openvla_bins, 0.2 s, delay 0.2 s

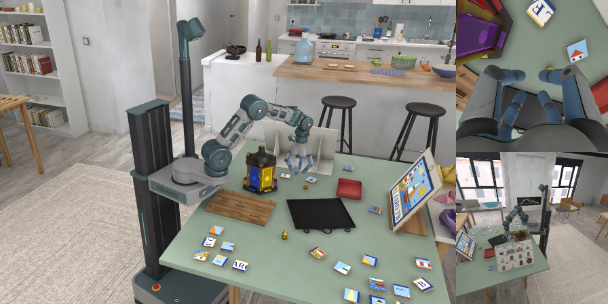R 356 89 1758, -1 89 45, 92 18 -34, 40, tips 0 -29 157, 30 0 157, 0 30 157, -29 0 157. Base. Camera 1801, 0 -89 -45

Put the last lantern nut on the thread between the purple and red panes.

141 145 139 128 123 125 64 128 128 128 128 128 128 128 128 128 128 128 128 128 128 128
